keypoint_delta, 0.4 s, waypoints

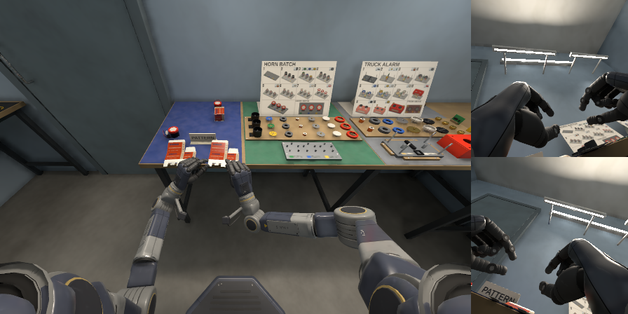R -32 468 414, -45 0 89, 0 -100 0, 6, tips 15 31 124, 15 62 125, 6 44 75, -10 41 66, -21 39 60. L -118 468 416, 76 0 65, 0 100 0, 6, tips 15 -31 124, 16 -62 125, 6 -43 74, -10 -40 66, -21 -39 59. Base. Head 0 46. Camera 523, 0 72 70, 100 0 0

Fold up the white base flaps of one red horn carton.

R499553500501504499501495499t500500500i500501500m500500500l501500500 L500553500501495500501504500t501500500i500500499m500500500r500500500l500500500 B500500500 E501500
